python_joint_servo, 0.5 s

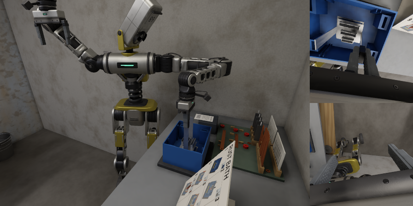R joints -9 138 49 92 -37 111 -141, 313 -255 564, 0 0 -100, 0 -100 0, 110. L joints 86 79 -88 124 -96 88 -64, 358 328 205, 6 3 -100, 94 -33 4, 12. Torso joints 472. Base. Camera 1039 272 601, -91 -12 -39, -12 99 -2
right.servo_j([-0.163, 2.411, 0.852, 1.601, -0.640, 1.946, -2.466])
right.gripper.move(0.110)
left.servo_j([1.499, 1.374, -1.539, 2.160, -1.670, 1.529, -1.117])
left.gripper.move(0.012)
torso.move(0.472)
base.move(0.000, 0.000, 0.000)

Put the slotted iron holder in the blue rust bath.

right.servo_j([-0.162, 2.410, 0.852, 1.603, -0.640, 1.946, -2.465])
left.servo_j([1.460, 1.371, -1.559, 2.156, -1.708, 1.488, -1.114])
left.gripper.move(0.000)
base.move(0.000, 0.000, -0.001)
